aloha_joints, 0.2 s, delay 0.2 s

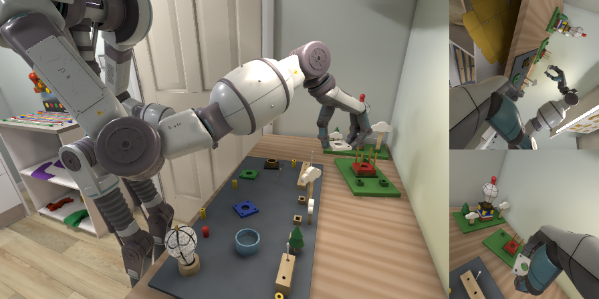R joints 49 16 -40 89 22 -78 25, 772 -13 146, -1 0 -100, 97 25 -1, 48, tips 22 23 153, 30 91 155, 6 92 154. L joints -33 19 0 119 128 -44 40, 319 127 146, 30 -72 63, -69 29 66, 119, tips 21 14 152, 30 -130 154, 6 -130 154. Torso joints 563. Base. Camera 632 -689 415, -26 88 -40, 96 25 -7
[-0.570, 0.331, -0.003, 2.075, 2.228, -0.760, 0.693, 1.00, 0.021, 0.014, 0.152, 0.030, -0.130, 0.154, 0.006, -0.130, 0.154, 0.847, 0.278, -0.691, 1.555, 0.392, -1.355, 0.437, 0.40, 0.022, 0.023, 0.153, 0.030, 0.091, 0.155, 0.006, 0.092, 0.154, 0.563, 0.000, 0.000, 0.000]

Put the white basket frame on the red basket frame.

[-0.570, 0.332, -0.002, 2.075, 2.228, -0.760, 0.693, 1.00, 0.022, 0.014, 0.152, 0.030, -0.130, 0.154, 0.006, -0.130, 0.154, 0.974, 0.103, -0.707, 1.240, 0.261, -1.283, 0.526, 0.28, 0.022, 0.032, 0.152, 0.030, 0.086, 0.154, 0.006, 0.088, 0.154, 0.563, 0.000, 0.000, 0.000]
